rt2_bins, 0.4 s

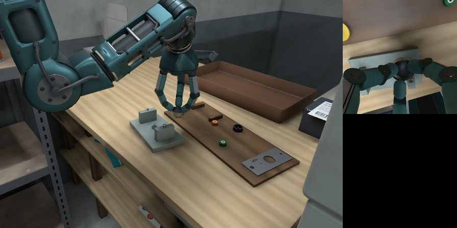R 423 -19 102, 0 -1 -100, -79 -61 0, 20, tips 0 -12 152, 19 11 153, -18 10 152. Base. Camera -3 -459 407, 59 65 -48, 75 -67 2

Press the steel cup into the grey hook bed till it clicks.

0 106 164 115 129 127 100 246 128 128 128 128 128 128 128 128 128 128 128 128
